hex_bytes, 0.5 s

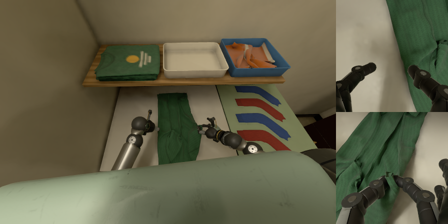R 213 704 311, -42 67 61, 86 8 51, 0, tips 0 -11 146, 23 78 145, 0 7 148, -23 77 145. L -110 723 318, 11 93 35, 95 0 -30, 49, tips 0 34 145, 23 -100 131, 0 -33 146, -23 -99 133. Base. Head -6 59. Camera 1596, 0 86 52, 100 0 0

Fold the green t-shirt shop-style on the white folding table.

79A9D2699A3C961696FFC8008008008008008008008008008008008008008008008008008009B4800800800800800800800800800800800800800800800800800
